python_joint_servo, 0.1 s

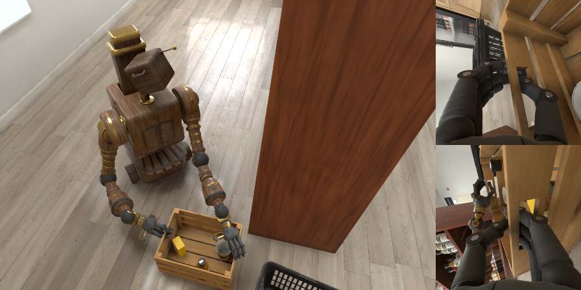R joints -1 18 104 72 -52 124, 586 -173 204, 65 68 -33, -23 -23 -95, 0, tips 0 -6 144, 23 3 146, 0 8 148, -23 4 146. L joints 44 -12 42 -10 -21 11, 883 74 204, 90 -13 -41, -42 -11 -90, 16, tips 0 18 144, 23 -16 146, 0 -16 146, -23 -16 146. Torso joints 66. Camera 1369 -329 1715, -58 35 -74, 51 86 0
right.servo_j([-0.022, 0.318, 1.819, 1.256, -0.902, 2.168])
right.gripper.move(0.000)
right.move_thumb(0.000, -0.006, 0.144)
right.move_index(0.023, 0.003, 0.146)
right.move_middle(0.000, 0.008, 0.148)
right.move_ring(-0.023, 0.004, 0.146)
left.servo_j([0.777, -0.209, 0.727, -0.168, -0.366, 0.197])
left.gripper.move(0.016)
left.move_thumb(0.000, 0.018, 0.144)
left.move_index(0.023, -0.016, 0.146)
left.move_middle(0.000, -0.016, 0.146)
left.move_ring(-0.023, -0.016, 0.146)
torso.move(0.066)

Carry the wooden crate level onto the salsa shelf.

right.servo_j([-0.025, 0.320, 1.822, 1.258, -0.901, 2.169])
right.move_thumb(0.000, -0.005, 0.143)
right.move_index(0.023, 0.002, 0.146)
right.move_middle(0.000, 0.004, 0.146)
right.move_ring(-0.023, 0.003, 0.146)
left.servo_j([0.779, -0.209, 0.721, -0.169, -0.362, 0.199])
left.gripper.move(0.011)
left.move_thumb(0.000, 0.017, 0.144)
left.move_index(0.023, -0.015, 0.146)
left.move_middle(0.000, -0.015, 0.146)
left.move_ring(-0.023, -0.015, 0.146)
